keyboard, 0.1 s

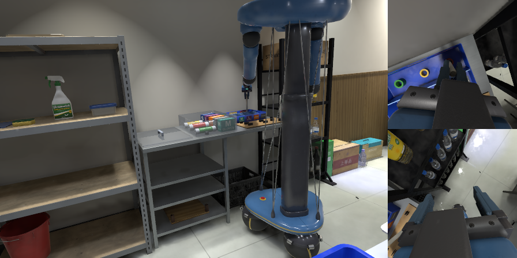R 1003 180 2024, 18 91 38, 90 0 -43, 94. L 501 238 2285, 7 90 42, 99 0 -16, 17. Base. Camera 1234, -2 22 98, 100 7 0

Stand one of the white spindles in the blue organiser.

L> f3 x17
